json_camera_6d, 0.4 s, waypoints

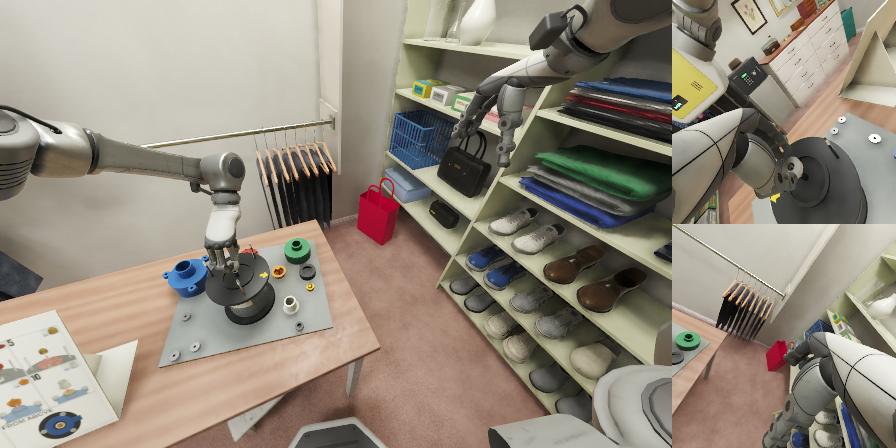R 261 -145 410, 0 74 68, -13 -67 73, 104, tips 9 -10 133, 25 112 135, 7 113 135, -11 113 131. L -282 93 592, 0 77 64, -4 -64 77, 28, tips 15 -29 134, 26 -73 135, 7 -73 135, -11 -44 71. Base. Camera 699, 0 -73 -68
{"right": {"position": [0.261, -0.145, 0.410], "rotation": [-0.991, 0.090, -0.099, -0.134, -0.672, 0.728], "gripper": 0.104, "thumb": [0.009, -0.010, 0.133], "index": [0.025, 0.112, 0.135], "middle": [0.007, 0.113, 0.135], "ring": [-0.011, 0.113, 0.131]}, "left": {"position": [-0.282, 0.093, 0.592], "rotation": [-0.999, 0.029, -0.031, -0.042, -0.638, 0.769], "gripper": 0.028, "thumb": [0.015, -0.029, 0.134], "index": [0.026, -0.073, 0.135], "middle": [0.007, -0.073, 0.135], "ring": [-0.011, -0.044, 0.071]}, "base": [0.000, 0.000, 0.000]}

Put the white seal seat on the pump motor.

{"right": {"position": [0.261, -0.145, 0.410], "rotation": [-0.991, 0.090, -0.099, -0.134, -0.673, 0.728], "gripper": 0.104, "thumb": [0.009, -0.010, 0.133], "index": [0.025, 0.112, 0.135], "middle": [0.007, 0.113, 0.135], "ring": [-0.011, 0.113, 0.131]}, "left": {"position": [-0.282, 0.093, 0.592], "rotation": [-0.999, 0.029, -0.031, -0.042, -0.638, 0.769], "gripper": 0.020, "thumb": [0.016, -0.033, 0.134], "index": [0.025, -0.068, 0.135], "middle": [0.007, -0.068, 0.135], "ring": [-0.011, -0.043, 0.071]}, "base": [0.000, 0.000, 0.000]}
